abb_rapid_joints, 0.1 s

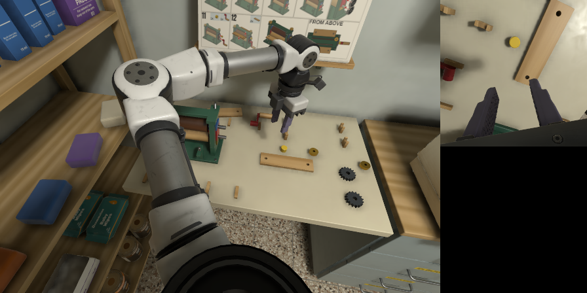R joints -40 103 92 97 77 87 -1, 759 -79 138, -1 1 -100, -82 -58 0, 41. Torso joints 677. Base. Head 10 50. Camera 246 14 605, 64 12 -76, 18 -98 0
MoveAbsJ [-40.0,103.2,92.4,96.6,76.9,86.8,-1.2], vmax, fine, tool0;
g_MoveTo 40.7;
Set_torso [677.2];
Set_base [0.0,0.0,0.0];
Set_head [10.5,49.8];

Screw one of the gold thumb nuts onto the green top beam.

MoveAbsJ [-32.5,101.3,95.7,93.6,78.6,84.3,-11.2], vmax, fine, tool0;
Set_base [-0.2,0.1,0.0];
Set_head [10.4,49.7];
